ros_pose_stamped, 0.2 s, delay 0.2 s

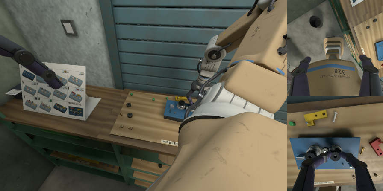R 111 -617 91, 0 0 -100, -96 -28 0, 18, tips 0 -17 146, 0 18 146. L 280 -47 437, 0 0 -100, 0 -100 0, 126, tips 0 75 146, 0 -74 147. Base. Head -54 40. Camera 68 -76 543, 44 -62 -65, -81 -58 0
right_pose: {position: {x: 0.1110, y: -0.6173, z: 0.0910}, orientation: {x: 0.801, y: -0.598, z: 0.003, w: 0.001}}
right_gripper: {position: 0.0179}
right_thumb: {thumb_x: 0.0000, thumb_y: -0.0169, thumb_z: 0.1458}
right_index: {index_x: 0.0000, index_y: 0.0176, index_z: 0.1457}
left_pose: {position: {x: 0.2803, y: -0.0466, z: 0.4373}, orientation: {x: -1.000, y: 0.000, z: 0.001, w: 0.001}}
left_gripper: {position: 0.1261}
left_thumb: {thumb_x: 0.0000, thumb_y: 0.0746, thumb_z: 0.1460}
left_index: {index_x: 0.0000, index_y: -0.0740, index_z: 0.1466}
base: {forward: 0.0000, left: 0.0000, turn_left: 0.000}
head: {pan: -0.948, tilt: 0.700}

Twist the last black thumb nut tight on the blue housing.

right_pose: {position: {x: 0.1108, y: -0.6165, z: 0.0916}, orientation: {x: 0.801, y: -0.599, z: 0.002, w: 0.000}}
right_gripper: {position: 0.0022}
right_thumb: {thumb_x: 0.0000, thumb_y: -0.0012, thumb_z: 0.1390}
right_index: {index_x: 0.0000, index_y: -0.0041, index_z: 0.1367}
left_pose: {position: {x: 0.2798, y: -0.0457, z: 0.4375}, orientation: {x: -1.000, y: 0.000, z: 0.001, w: 0.001}}
base: {forward: -0.0001, left: 0.0001, turn_left: 0.000}
head: {pan: -0.947, tilt: 0.700}
